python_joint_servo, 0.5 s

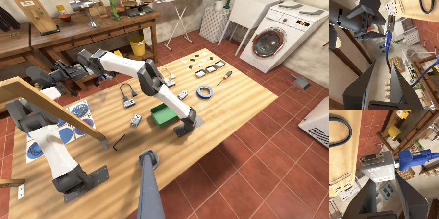R joints 39 51 39 59 147 86, 580 -34 158, 75 -48 -46, 66 59 46, 44. L joints 0 58 63 -54 10 75, 604 122 182, 15 -99 7, 61 4 -79, 38. Camera -100 -34 630, 46 -26 -85, -49 -87 0
right.servo_j([0.678, 0.889, 0.672, 1.034, 2.567, 1.495])
right.gripper.move(0.044)
left.servo_j([0.005, 1.012, 1.105, -0.948, 0.170, 1.310])
left.gripper.move(0.038)

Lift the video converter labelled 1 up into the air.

right.servo_j([0.680, 0.906, 0.640, 1.047, 2.568, 1.496])
right.gripper.move(0.039)
